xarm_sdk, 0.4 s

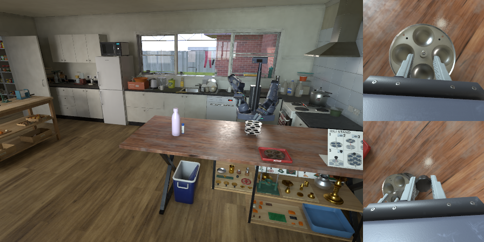R 540 -290 308, 38 -9 -92, -64 -75 -19, 30. L 591 -91 174, 27 -53 -80, -89 -46 0, 42. Base. Camera 2734 -516 894, -92 -17 -34, -18 98 0
right.set_servo_cartesian([540.5, -289.9, 307.9, -168.5, -20.1, -44.3])
right.set_gripper_position(232)
left.set_servo_cartesian([590.9, -91.0, 173.9, 179.8, -36.5, -62.6])
left.set_gripper_position(327)
base.move(0.0, 0.0, 0.0)

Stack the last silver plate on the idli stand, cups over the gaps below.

right.set_servo_cartesian([574.2, -191.4, 265.6, -176.3, -9.9, -22.7])
right.set_gripper_position(0)
left.set_servo_cartesian([566.7, -2.8, 224.9, 179.9, -36.6, -54.4])
left.set_gripper_position(543)
